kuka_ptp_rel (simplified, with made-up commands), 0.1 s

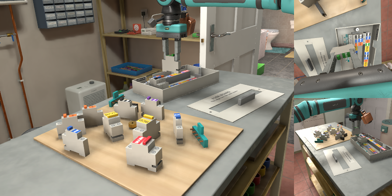R joints -3 20 67 0 92 93, 856 42 164, 0 0 -100, 100 0 0, 42. Base. Camera 235 829 377, 65 -67 -35, -73 -68 -6

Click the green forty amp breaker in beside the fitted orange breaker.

PTP_REL {A1 0.56, A2 1.69, A3 -2.24, A4 0.00, A5 0.55, A6 1.14}
GRIP(32.6)
